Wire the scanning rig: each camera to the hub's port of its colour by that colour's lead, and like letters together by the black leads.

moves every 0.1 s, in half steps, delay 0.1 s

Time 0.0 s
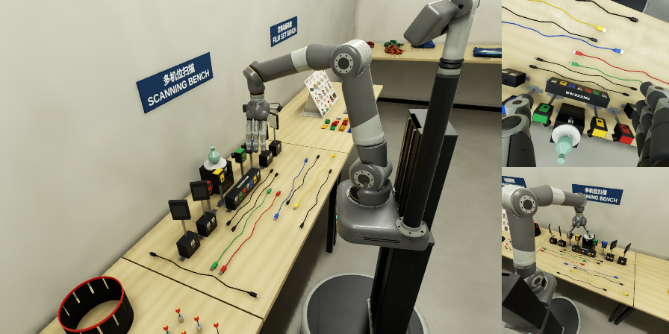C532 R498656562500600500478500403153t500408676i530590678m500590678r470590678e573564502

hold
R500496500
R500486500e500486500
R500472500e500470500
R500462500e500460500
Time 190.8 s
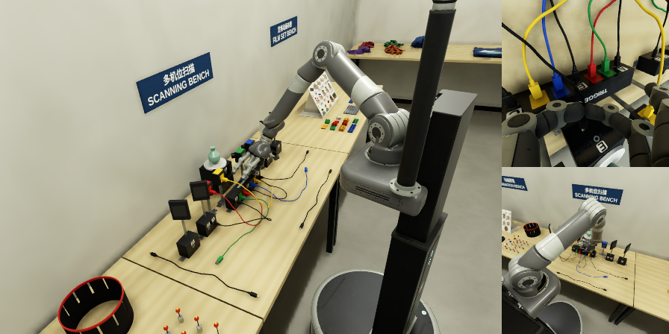C532 R483712577453584472451449429000t500487658i530596676m500507661r470595676e571577573

R510500526523494478500i500501500m500480486r500501500e430466428
R507500529523492478500t500512493i500502499m500481487r500503499e425474422
R502498528523492478500t500512492i500503498m500480486r500503498e428484422
R500500530523494478500t500513492m500479486e431494423
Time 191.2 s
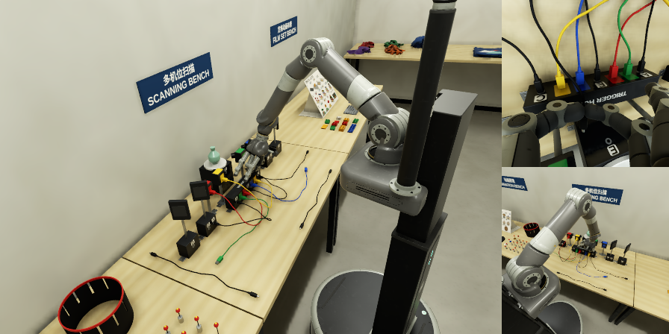C532 R485712584469594485449470419000t500487658i530597676m500507661r470597675e557570559

R500500533525494480500e432502424
R500500533525494480500t500514491m500478484e433510423
R493500531522496482500i500499501m500477484r500499501e439520429
R479500525512498489500i500498501m500476483r500498501e454526453
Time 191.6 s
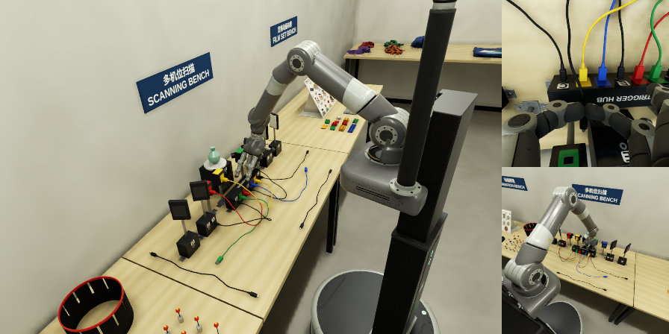C532 R485712591483599501450492414000t500487658i530598674m500507661r470598674e543570543

R471500519504498496500t500515490i500497501e467528476
R474500516t500513492i500497501m500479486r500497501
R481498509t500510494i500496502m500484490r500495502
R489490502t500507496m500487493
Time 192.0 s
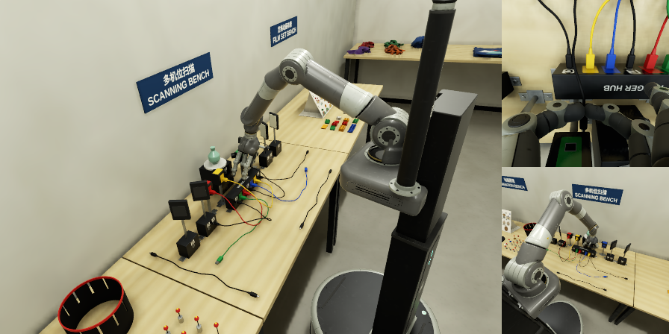C532 R480712595486599504451497413000t500487658i530595676m500507661r470595676e536576537

R497486500i500498501m500487492r500498501
R501484501i500501500r500501500
R501488501t500508495
R500492500t500509495m500485491
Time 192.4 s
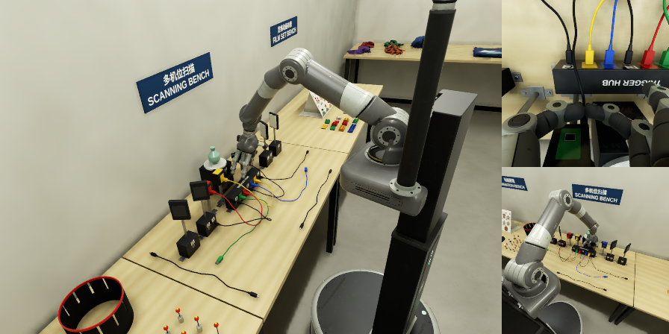C532 R479709595486599504451497413000t500487659i530594677m500508662r470593677e536575536

R501498499t500511494m500483489r500501500
R506504497t500512492m500481487
R514508492t500514491m500478485
R526504481t500512492i500499500m500481487r500499500
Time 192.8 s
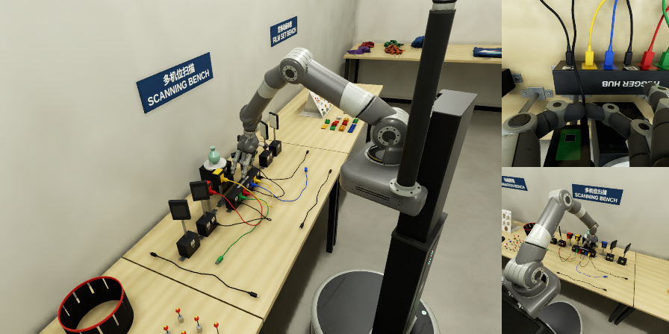C532 R480710595486599504451497413000t500487659i530594677m500507662r470595676e536575536

R528498474497500503500t500509495i500498500m500486491r500497501
R519498471490502512500t500508495i500499500m500487492r500499500
R508500473482504519500t500509495i500501500m500486491
R504498475478504520500t500510494m500484490
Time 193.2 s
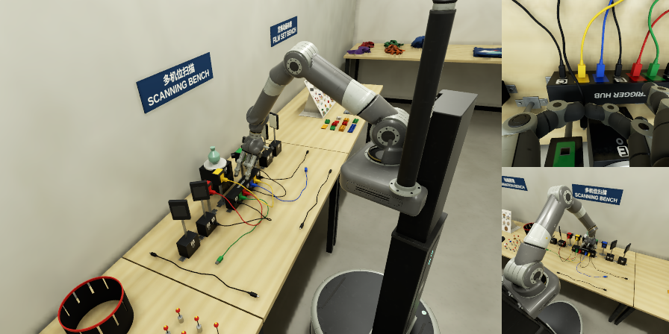C532 R485710589480598500450489414000t500487659i530593677m500507662r470593677e540570537

R500498473477502522500t500512493m500482488r500501500
R495500472478502523500t500513492m500480486e554498567
R494500476478504523500t500514491i500500499m500477484e554506567
R494502479478504523500t500516490m500475482e550514565
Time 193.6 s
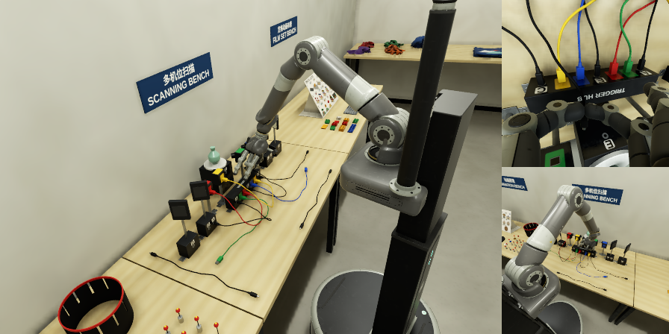C532 R484710583464592485451468419000t500487659i530594677m500507662r470594677e551568550

R491504478478502523500t500516489e547522563
R488504478478502523500i500501500e545530562
R484504480478502523500e542536559
R481506482478502523500e538544558
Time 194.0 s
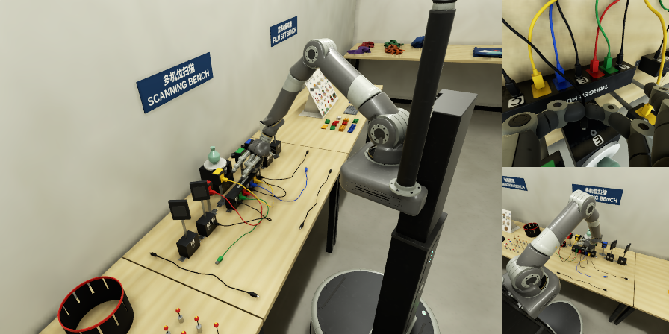C532 R481710578449581472457448427000t500487659i530595676m500507662r470594677e561572562

R479506484478504523500e538548555
R479506484478504523500e535554552
R482506487481502521500e530550543
R490504493490502512500
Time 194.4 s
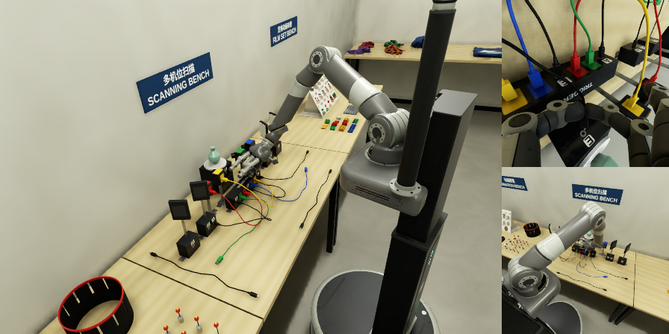C532 R476711574436566461465430437000t500487659i530595676m500507662r470594677e568582574

R497502497t500515490i500499500m500477483
Rt500513492m500480486r500499500
Rt500509494i500497501m500485490r500497501
R497500503499500499500t500508495i500499501m500486492r500499500
